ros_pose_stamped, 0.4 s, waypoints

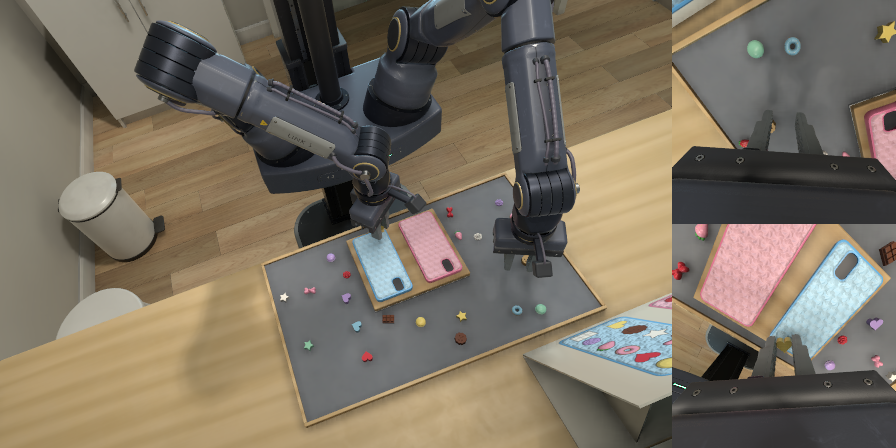R 394 -33 74, 0 0 -100, 65 -76 0, 19. L 558 182 43, 0 0 -100, -47 -88 0, 29. Base. Camera 880 -155 846, -57 5 -82, 31 94 -16
right_pose: {position: {x: 0.3941, y: -0.0326, z: 0.0744}, orientation: {x: 0.939, y: 0.344, z: 0.000, w: 0.000}}
right_gripper: {position: 0.0189}
left_pose: {position: {x: 0.5575, y: 0.1823, z: 0.0433}, orientation: {x: -0.970, y: 0.242, z: 0.000, w: 0.002}}
left_gripper: {position: 0.0286}
base: {forward: 0.0000, left: 0.0000, turn_left: 0.000}

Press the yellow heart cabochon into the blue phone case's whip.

right_pose: {position: {x: 0.3948, y: -0.0340, z: 0.0621}, orientation: {x: 0.931, y: 0.365, z: -0.001, w: 0.000}}
right_gripper: {position: 0.0165}
left_pose: {position: {x: 0.5455, y: 0.2122, z: 0.0285}, orientation: {x: -0.968, y: 0.249, z: 0.001, w: 0.002}}
base: {forward: 0.0000, left: -0.0001, turn_left: 0.000}
